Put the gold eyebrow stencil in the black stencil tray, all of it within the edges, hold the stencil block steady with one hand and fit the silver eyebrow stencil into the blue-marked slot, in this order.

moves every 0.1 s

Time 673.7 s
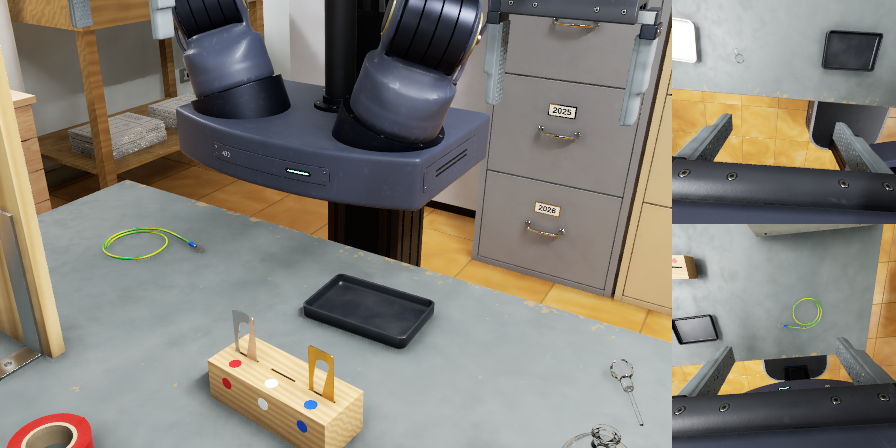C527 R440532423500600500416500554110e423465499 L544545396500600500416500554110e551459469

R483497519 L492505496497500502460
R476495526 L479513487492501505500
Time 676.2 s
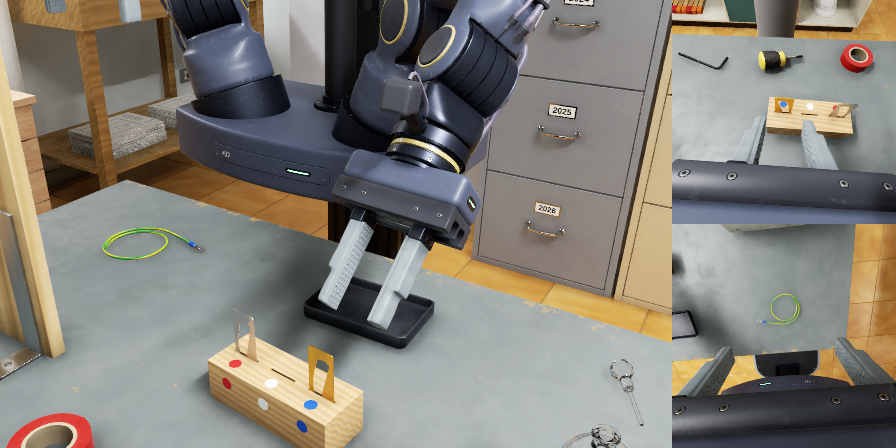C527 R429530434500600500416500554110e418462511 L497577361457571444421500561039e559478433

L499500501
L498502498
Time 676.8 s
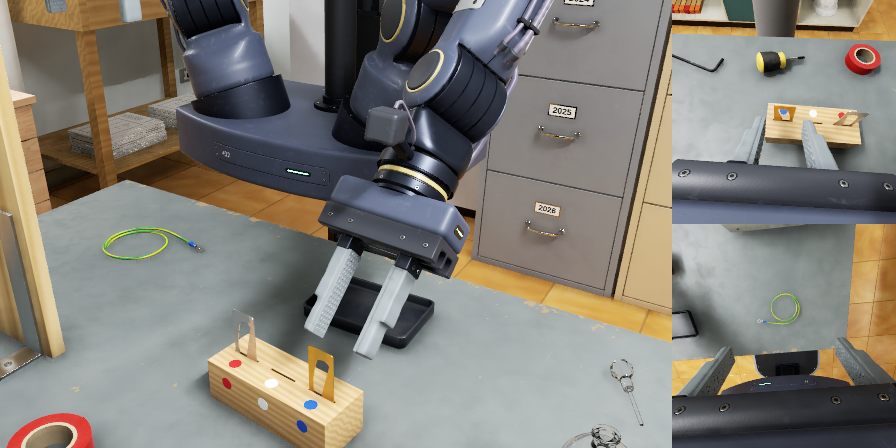C527 R429530434500600500416500554110e418462511 L494582357457571444421500561039e557482427

L491512490
L494509494
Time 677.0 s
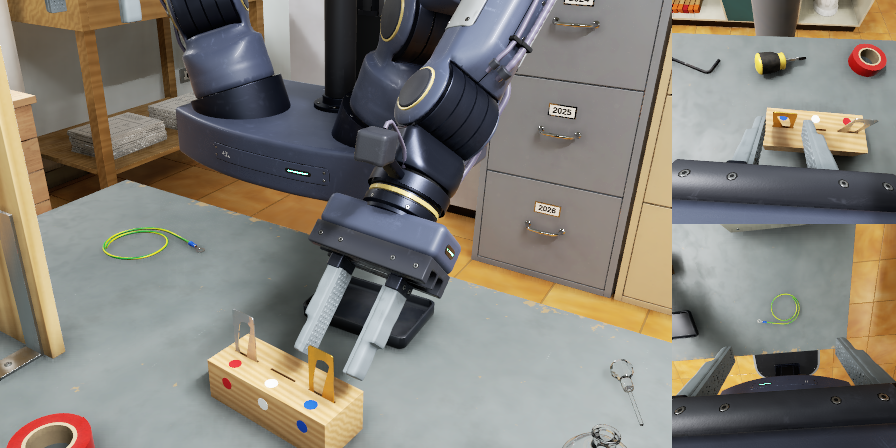C527 R429530434500600500416500554110e418462511 L492585355457571444421500561039e556485424

L496504497
L498501499
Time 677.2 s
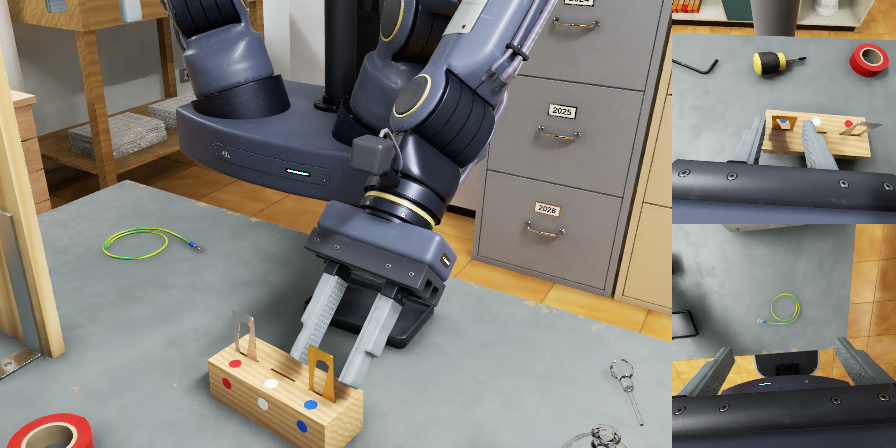C527 R429530434500600500416500554110e418462511 L491586354457571444421500561039e556486422

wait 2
L500499501500500500461
hold
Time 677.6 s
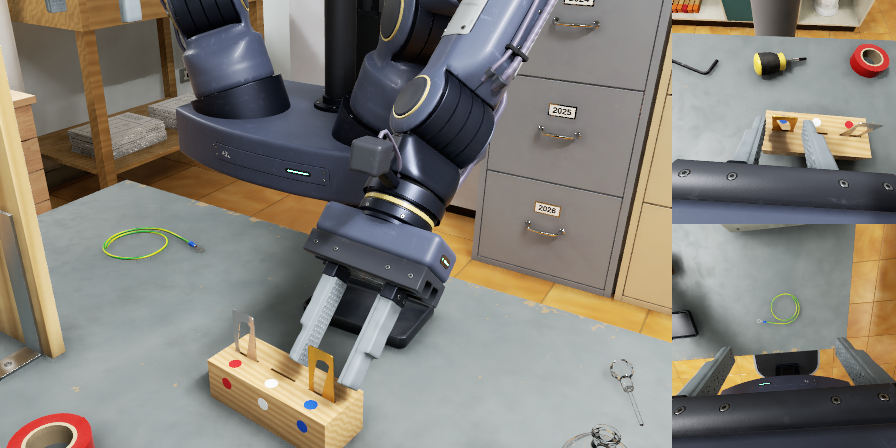C527 R429530434500600500416500554110e418462511 L491586354457571444421500561039e555486422

hold
hold
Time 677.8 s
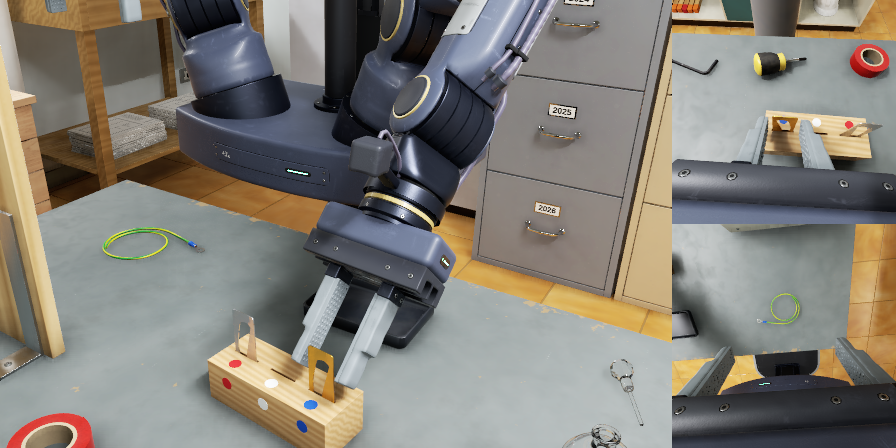C527 R429530434500600500416500554110e418462511 L491586354457571444421500561033e555486422

hold
hold
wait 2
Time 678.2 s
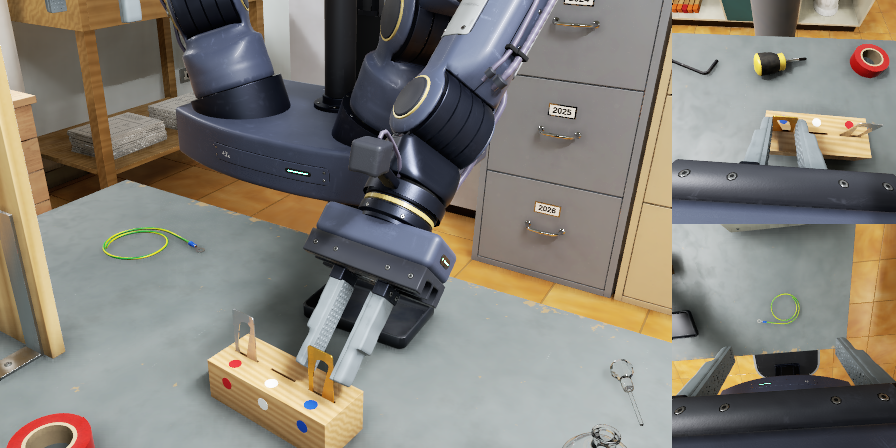C527 R429530434500600500416500554110e418462511 L491586354457571444421500561024e555486422

L500491501
L500482501
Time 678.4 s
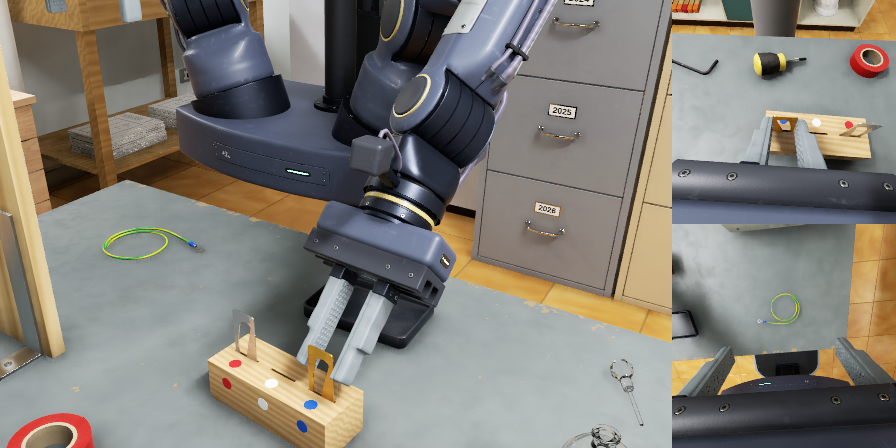C527 R429530434500600500416500554110e418462511 L491585354457571444421500561024e555485423

L500474502
L500470502
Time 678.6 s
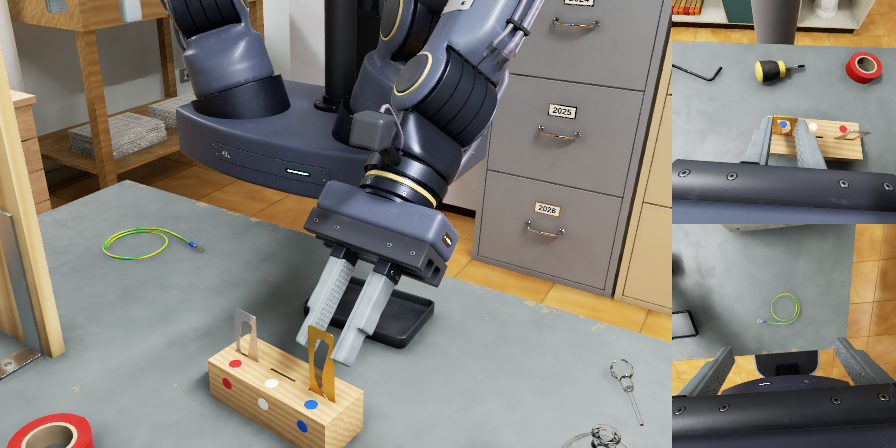C527 R429530434500600500416500554110e418462511 L491580354457571444421500561024e553481426

L500473503500501498500
L500481505500502496500
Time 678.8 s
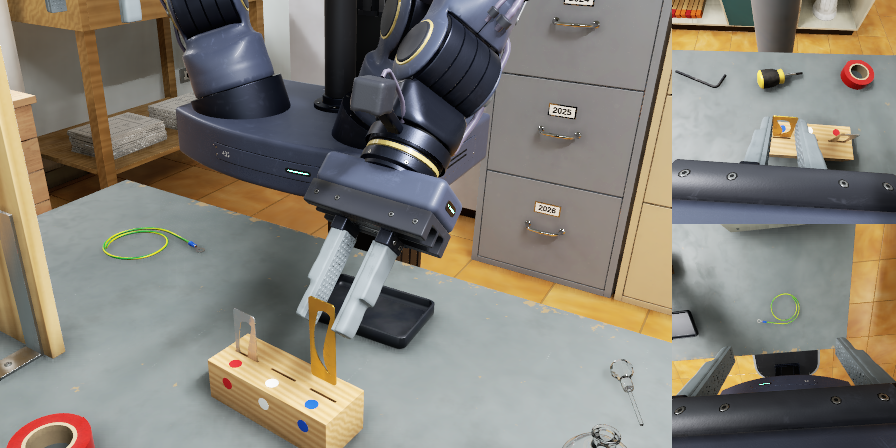C527 R429530434500600500416500554110e418462511 L492574354457571444421501562024e550476431

L500494511501507491500
L502505518503512485500
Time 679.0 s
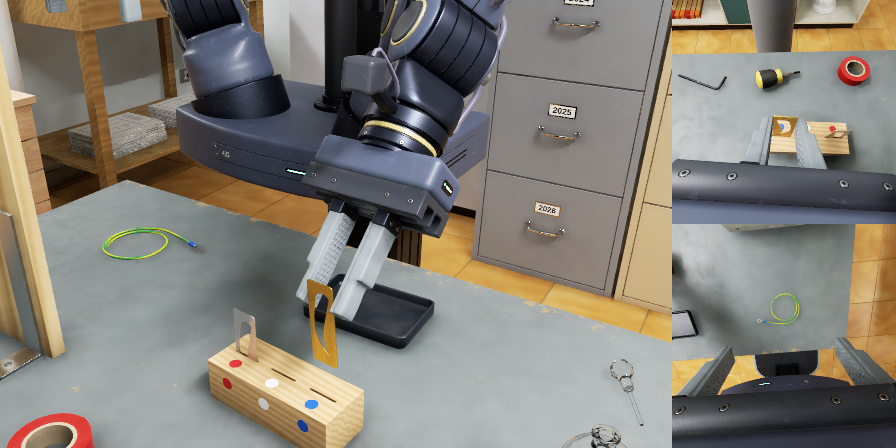C527 R429530434500600500416500554110e418462511 L492572356459574447424505565024e546473433

L503510525504516479500
L504512530505520474500e459486511
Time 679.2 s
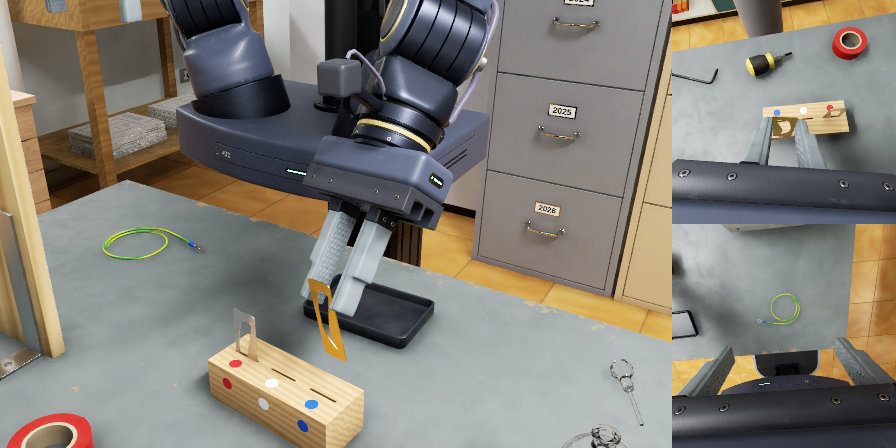C527 R429530434500600500416500554110e418462511 L492575361465581454434513574024e538469435

L505513532506522471500e460490510
L507515534506523468500e457493510
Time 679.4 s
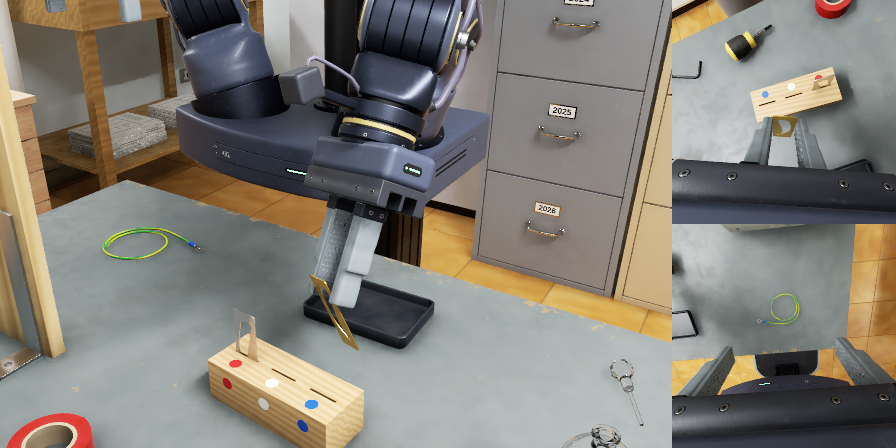C527 R429530434500600500416500554110e418462511 L493578368476589462451522584024e530467438

L507515535506524467500e455495510
L508514536506525466500e453498509
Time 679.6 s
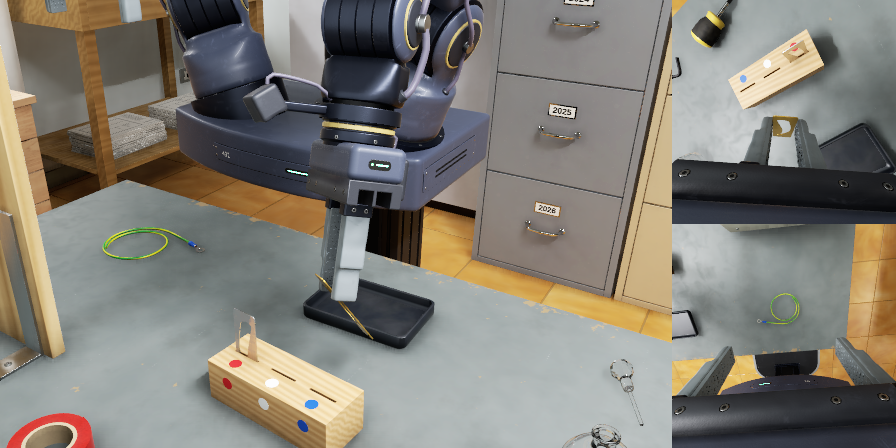C527 R429530434500600500416500554110e418462511 L495581375492595469473528592024e521466440

L508513535506525466500e452502510
L508513535507525466500e449506511
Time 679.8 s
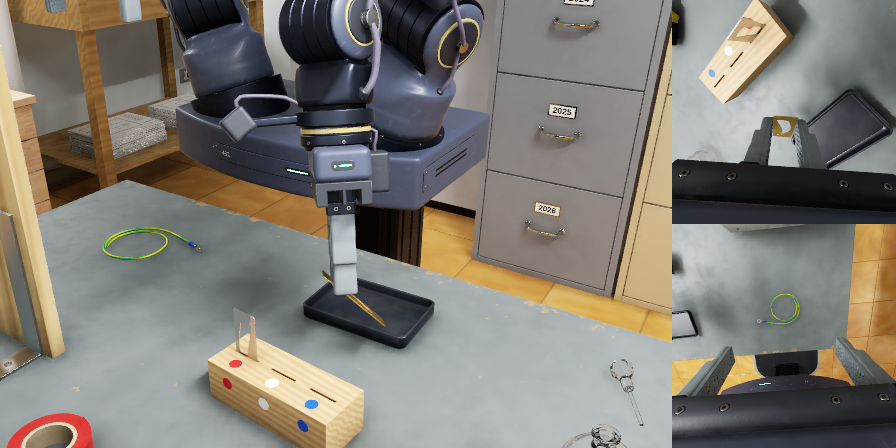C527 R429530434500600500416500554110e418462511 L496584383510596473498527596024e511466442

L508512533507524468500
L507511532506525468500
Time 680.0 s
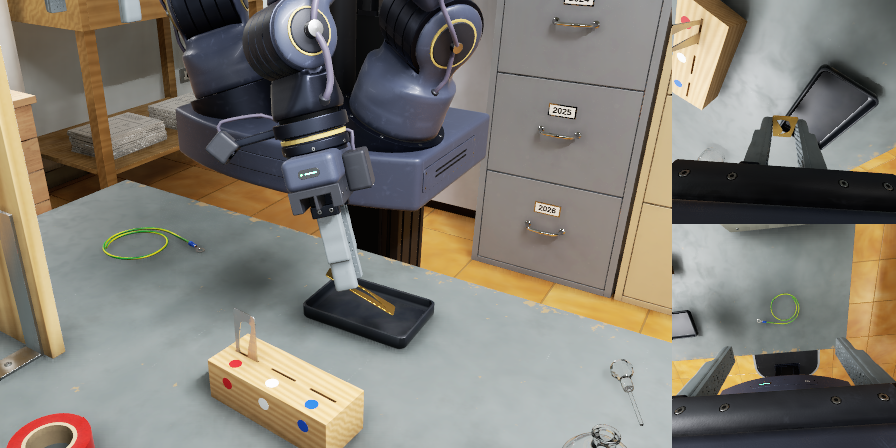C527 R429530434500600500416500554110e418462511 L498586389528592475521520596024e500467445

L506509528505522472500
L505506522504517478500
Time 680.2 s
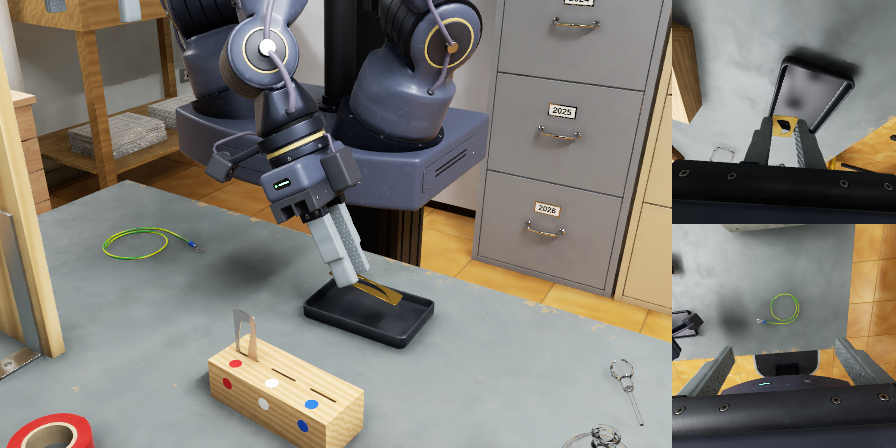C527 R429530434500600500416500554110e418462511 L499588395543586472540510591024e490470448

L504504516503511484500
L502502509502506491500
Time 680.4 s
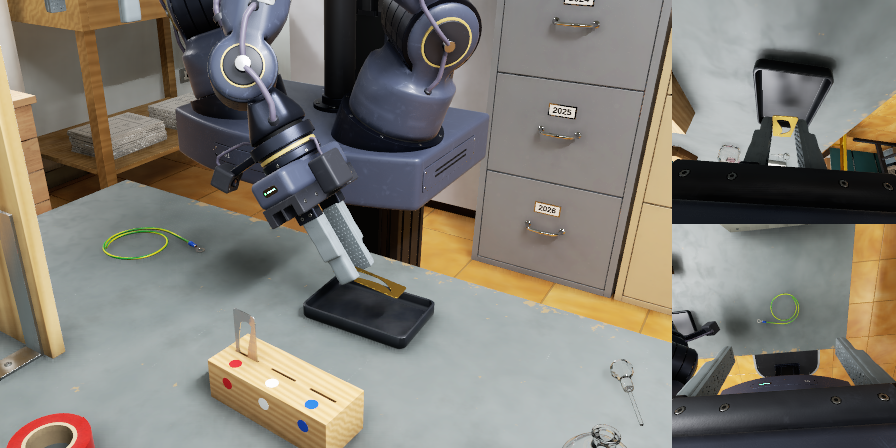C527 R429530434500600500416500554110e418462511 L500589399551580469549502587024e484472450

L501501504
hold
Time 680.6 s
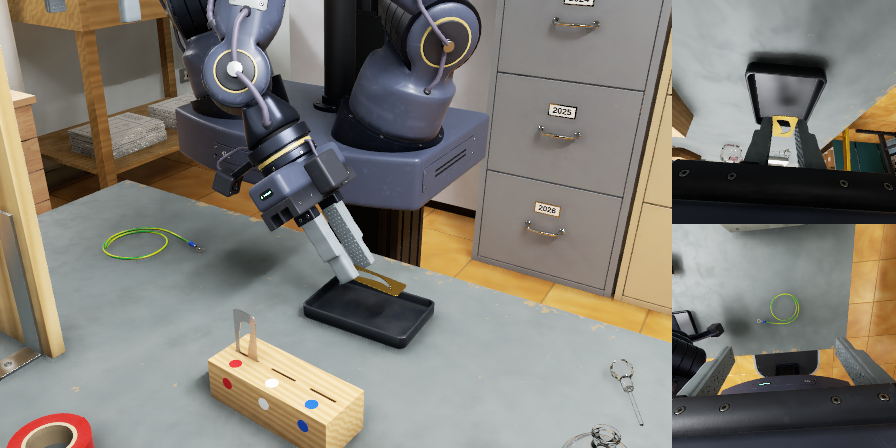C527 R429530434500600500416500554110e418462511 L500589400553579469551499586024e483473451

hold
L500504500
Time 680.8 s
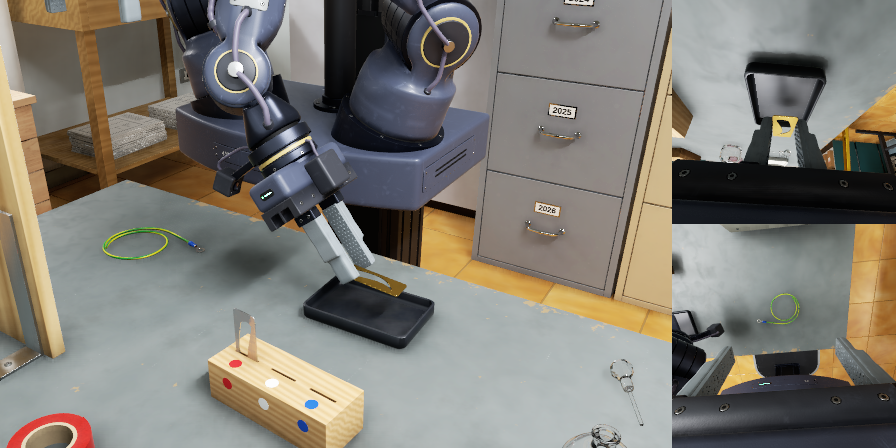C527 R429530434500600500416500554110e418462511 L500590400553579469551499586024e483473451

L500509500
L500514499
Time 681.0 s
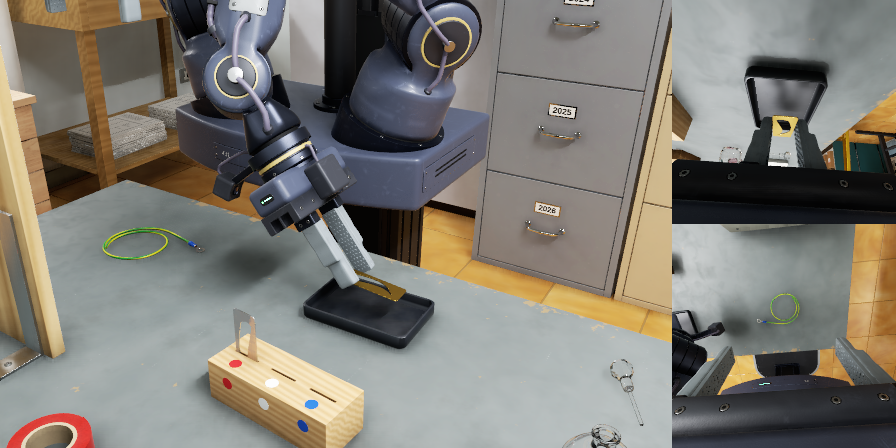C527 R429530434500600500416500554110e418462511 L500591400553579469551499586024e481475450

L500517499
L500515499
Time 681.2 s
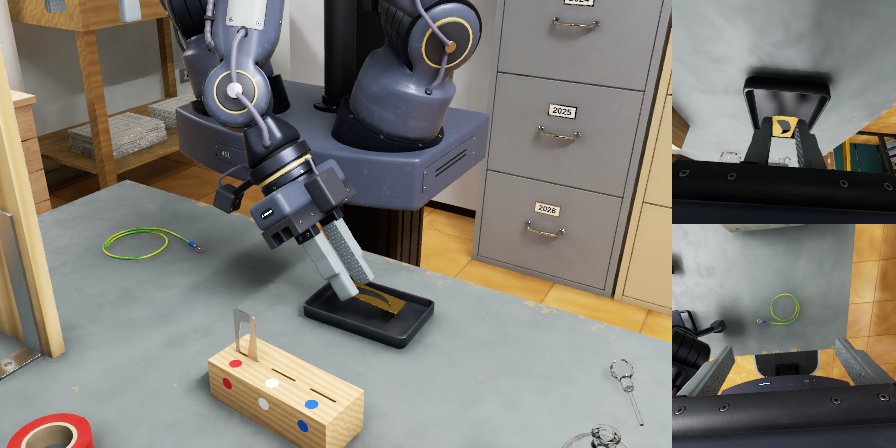C527 R429530434500600500416500554110e418462511 L500595399553579469551499586024e479477448

L500511500
L500505500
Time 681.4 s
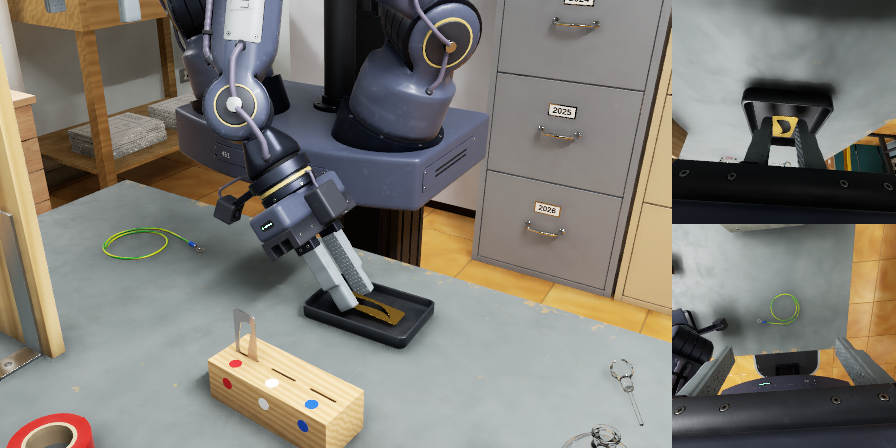C527 R429530434500600500416500554110e418462511 L500598399553579469551499586024e477480447

L500501500
hold
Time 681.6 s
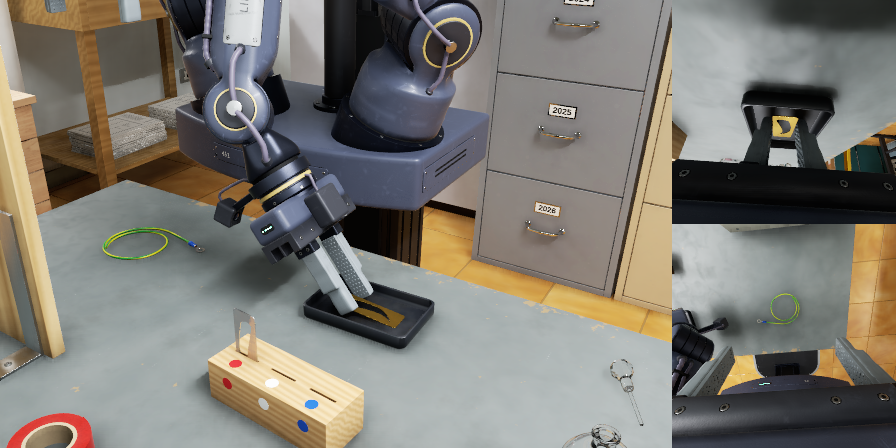C527 R429530434500600500416500554110e418462511 L500598399553579469551500586024e476480447

hold
L500499501500500499512
hold
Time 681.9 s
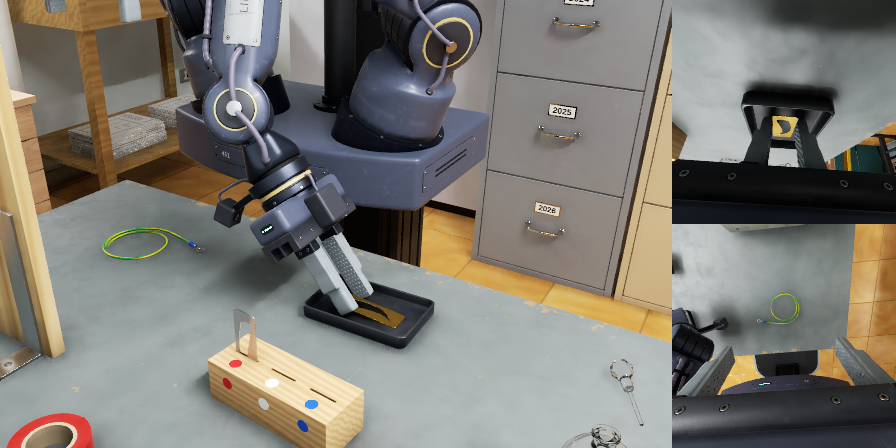C527 R429530434500600500416500554110e418462511 L500598399553579469551499586024e476480447

hold
hold
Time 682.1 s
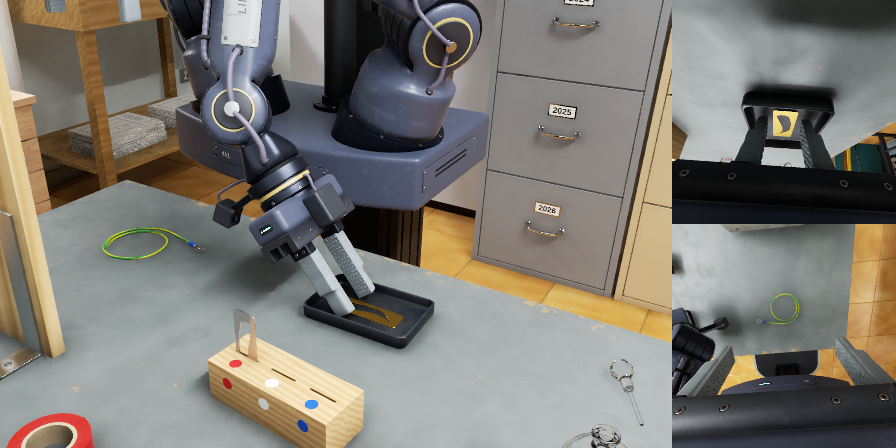C527 R429530434500600500416500554110e418462511 L500598399553579469551499586036e476480447

hold
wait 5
L501500500
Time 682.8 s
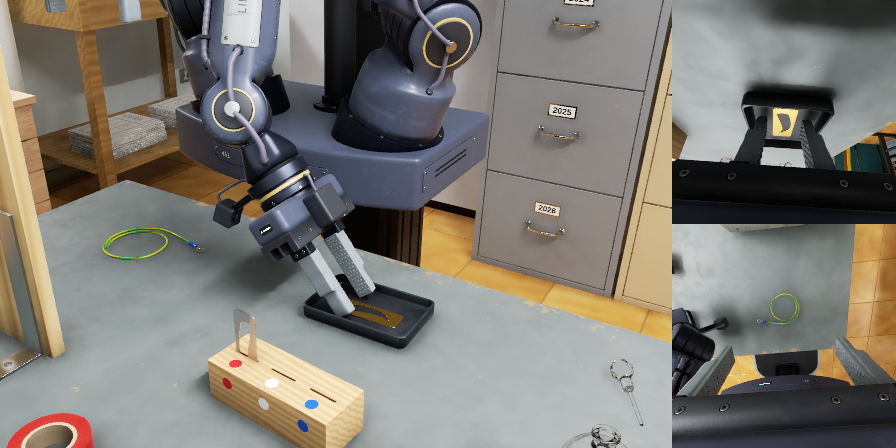C527 R429530434500600500416500554110e418462511 L500598399553579469551499586036e476480447

hold
L501499500
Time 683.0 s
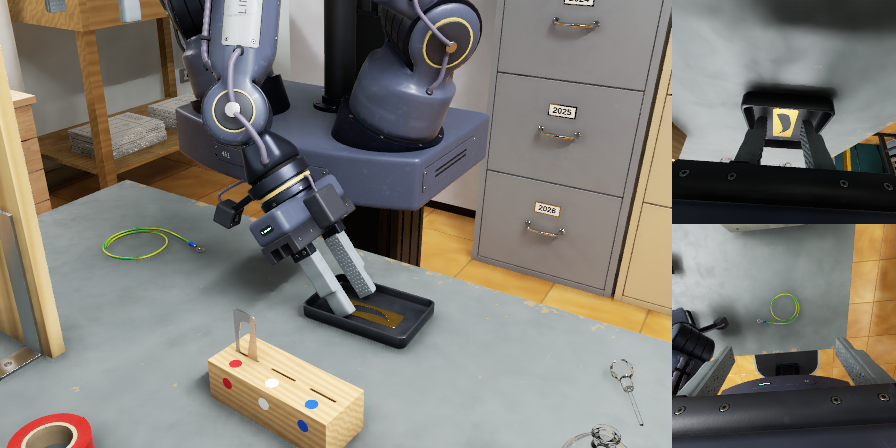C527 R429530434500600500416500554110e418462511 L500598399553579469551499586036e476480447

hold
hold
R501499501500500500465 L499486502500500501503
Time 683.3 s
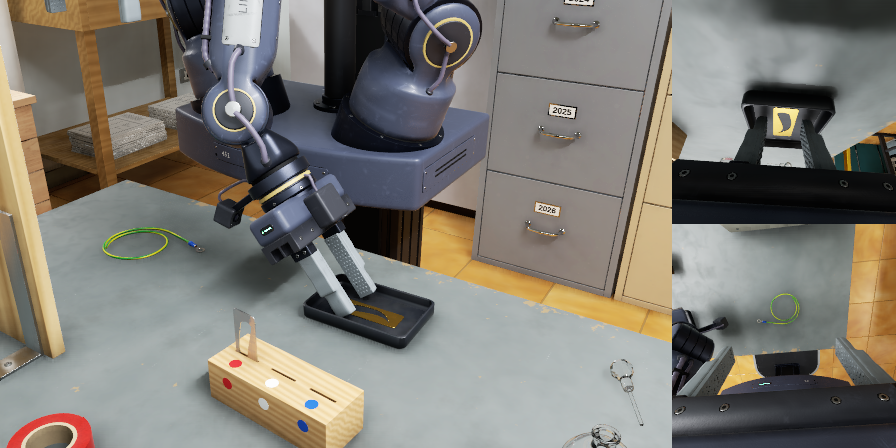C527 R429530434500600500416500554110e418462511 L500598399553579469551499586036e476480447

R501500500 L498473502
R502502499499498500500 L496466501499497504500
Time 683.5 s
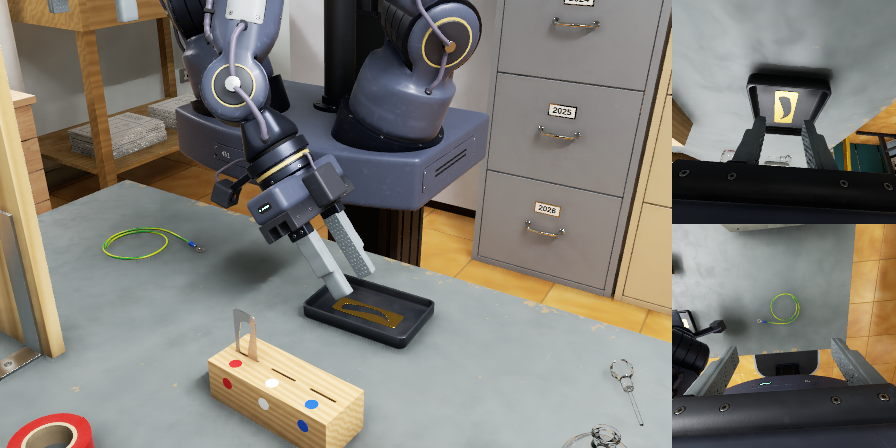C527 R429530434500600500416500554093e418462511 L499591399552579469551500586039e481475449

R505506496498494500500 L495467498498494508500
R512516489497485500500 L492478494497489515500
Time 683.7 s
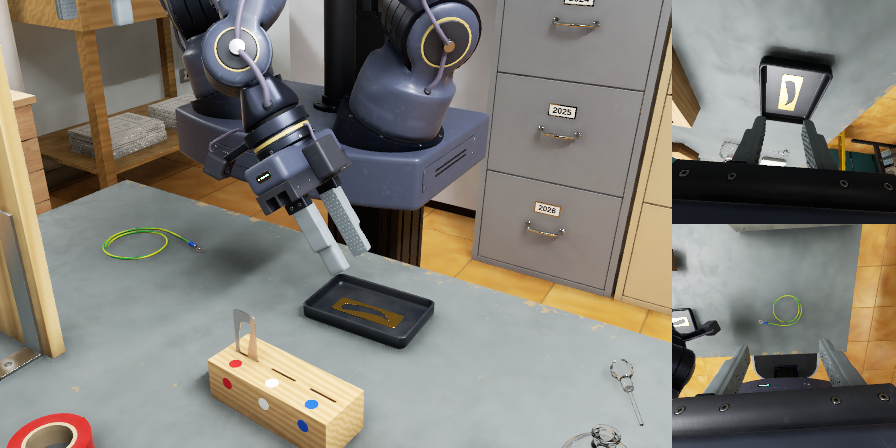C527 R430532433500600498413501549075e418462511 L498584398548583471546505589039e488470451

R519528482496476499500 L491492491496484521500
R524537475494468499500 L489498487495479526500
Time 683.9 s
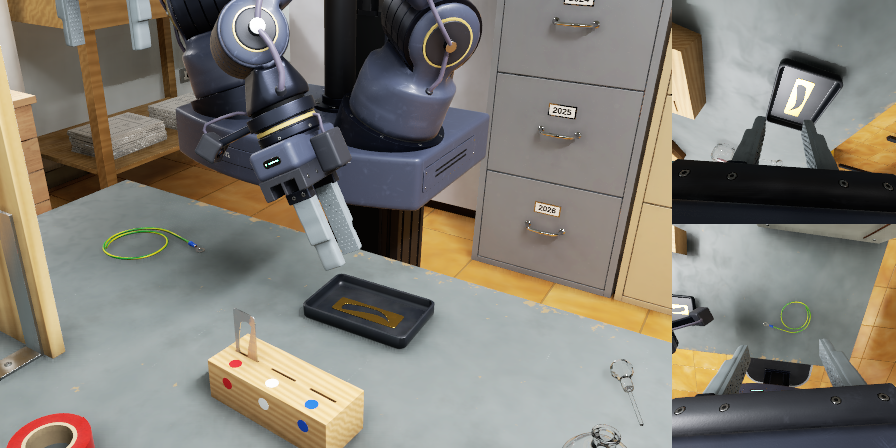C527 R435540428502600496405503530075e418463507 L496584396536589474531515594039e495467450

R528541472492463499500 L487497485494477529500
R530543471492461499500 L487496484494476531500
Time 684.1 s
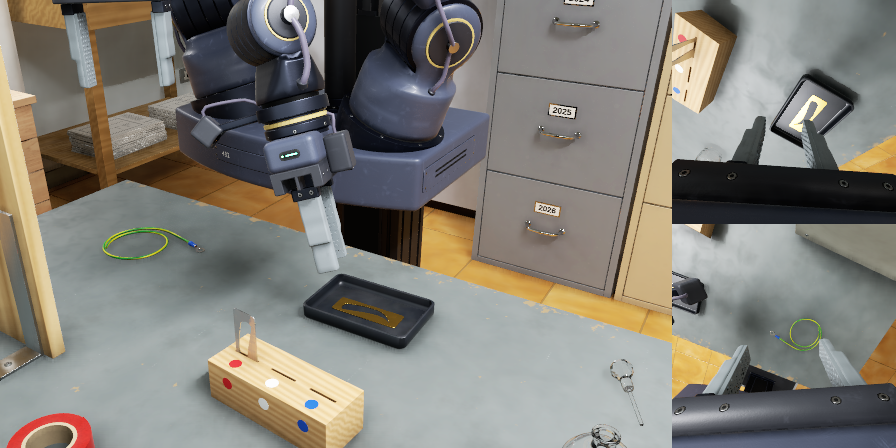C527 R441549422504599491400505501075e418466501 L493583392520595475510524597039e502465448

R530544471492461499500 L487496484494476531500
R530543471492462498500 L487495483494477531500
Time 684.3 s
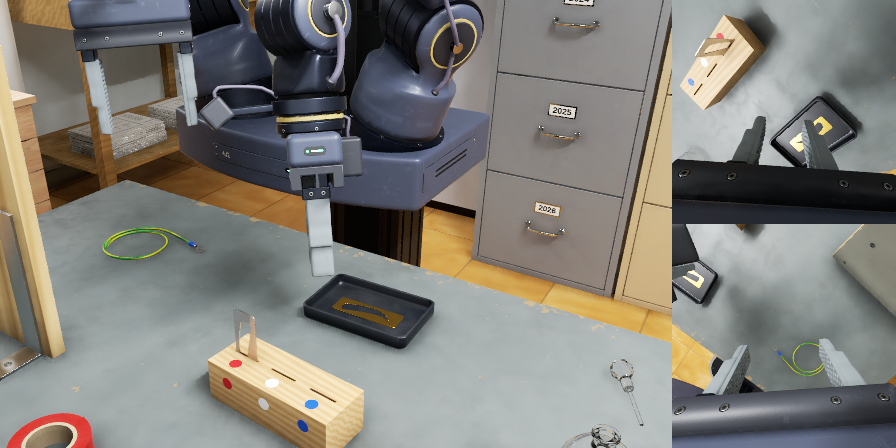C527 R446556417507599488402505480075e417470493 L491583390507596473492527596039e510464447

R530543472492462498500 L486494483494477531500
R529542472492462499500 L486493482494476532500
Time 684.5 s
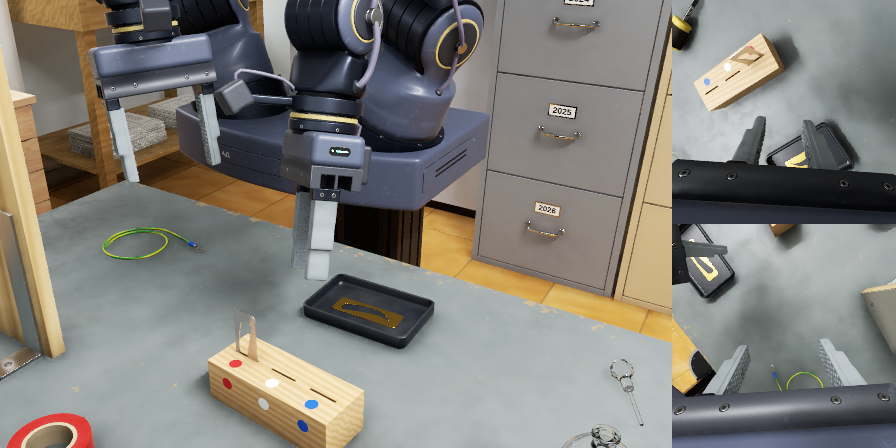C527 R454568409514598486415504447075e417477485 L487581385486594467464526590039e517463445

R526537475492466499500 L487492483494477531500
R520530481494473499500 L488491482494477530500
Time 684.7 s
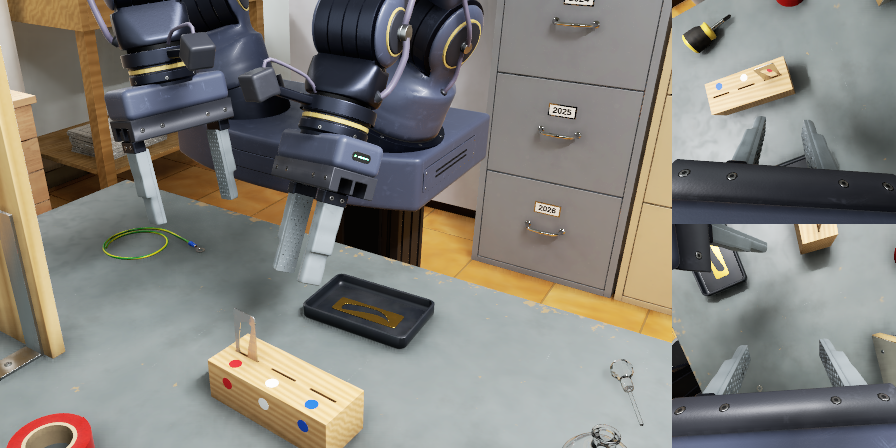C527 R459576404518597484431501428075e416483477 L484580380472587460443519580039e524464443

R513519488496483499500 L489492483494478529500
R506508495498492499500 L491493486495482524500
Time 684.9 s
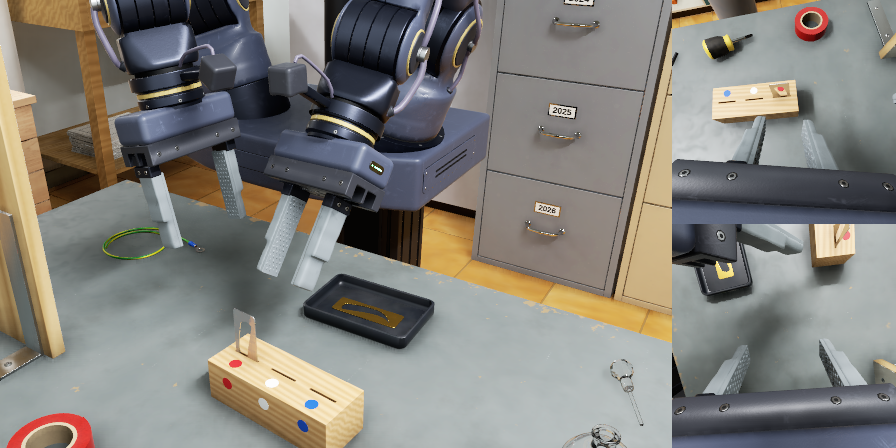C527 R462579402520597485439500421075e416488473 L482578376462578451428509569039e531466439

L494493490496487518500
R499499501499500500500 L495495495497492511500
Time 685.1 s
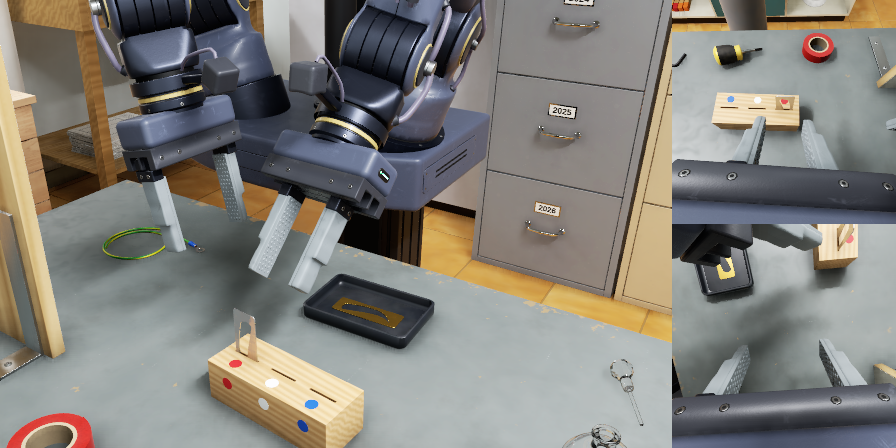C527 R462579401521597485439500420075e416489473 L481577374458572445422502563039e536468437

L497498498499496506500
R500499501
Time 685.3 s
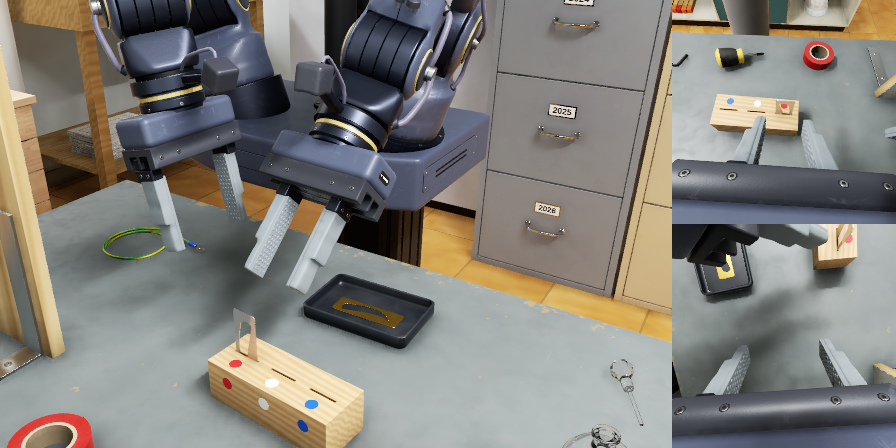C527 R462579401520597484439500420075e416489473 L481577374457571444421500561039e537469435

hold
hold
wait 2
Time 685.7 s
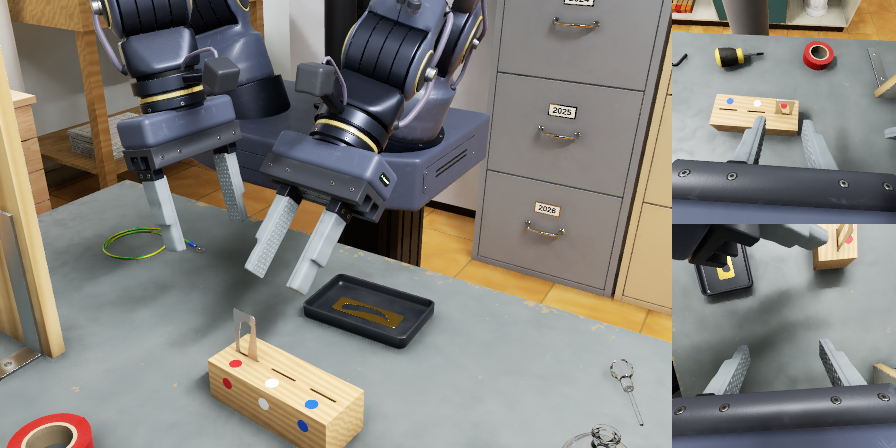C527 R462579401520597484439500421075e416489473 L481577374457571444421500561039e537469435

hold
L499499502
hold
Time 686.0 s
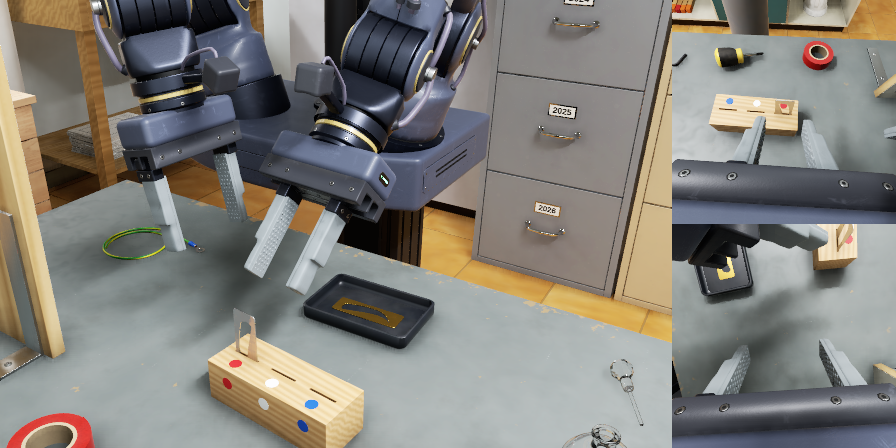C527 R462579401520597484439500421075e416489473 L480577374457571444421500561039e537469435

hold
hold
L498502499
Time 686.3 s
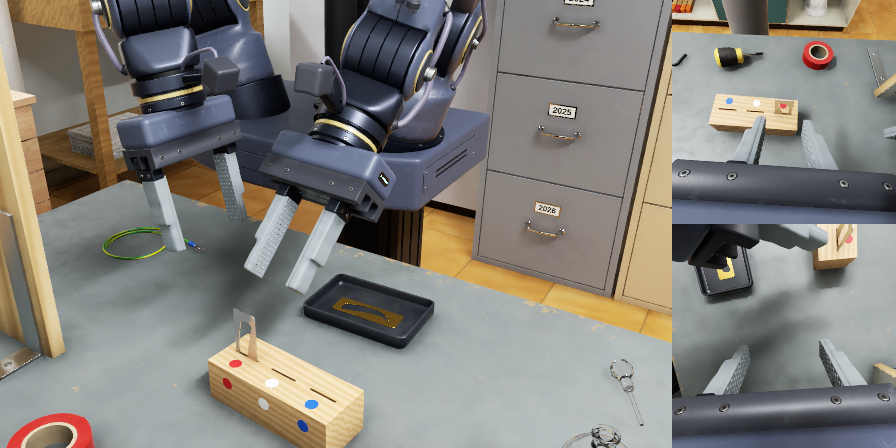C527 R462579401520597484439500421075e416489473 L480577374457571444421500561039e537469435

L496505497
L494509493
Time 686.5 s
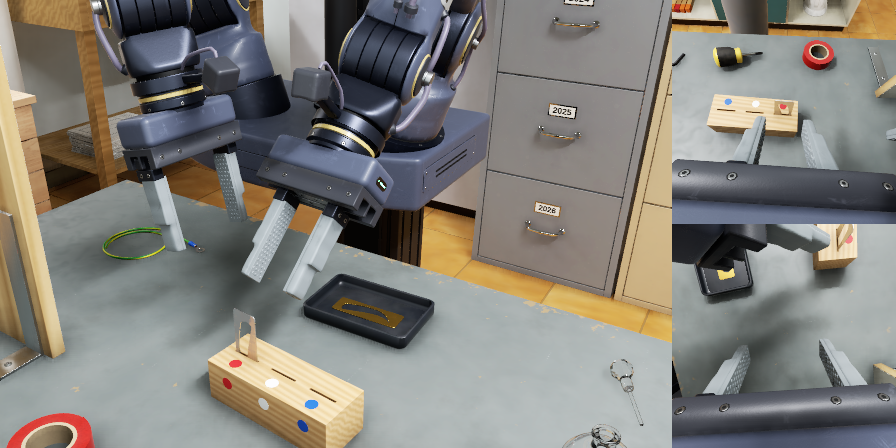C527 R462579401520597484439500421075e416489473 L480578373457571444421500561039e536470434

L492512490499499500500
L491514489
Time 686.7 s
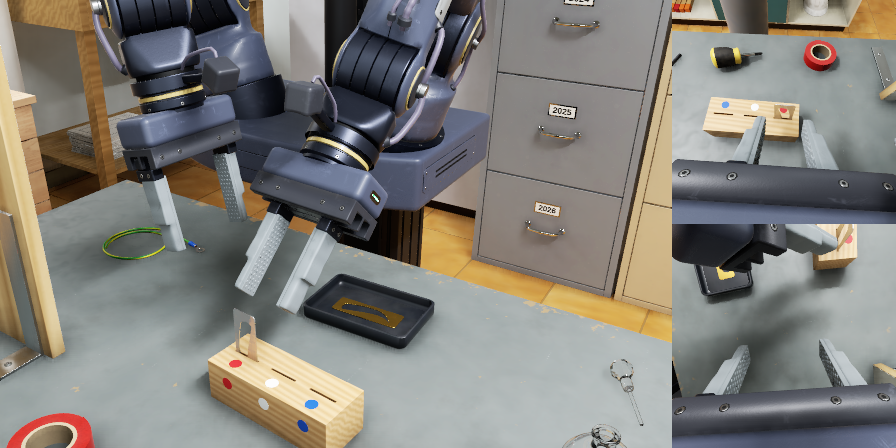C527 R462579401520597484439500421075e416489473 L478581371457571444420500561039e534472430

L491513489
L493509492
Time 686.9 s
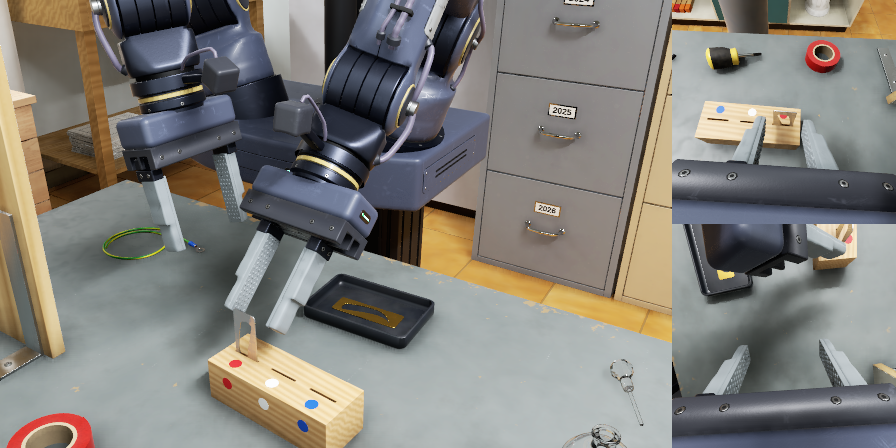C527 R462579401520597484439500421075e416489473 L476584368457570443420500560039e531475427

L495506495
hold
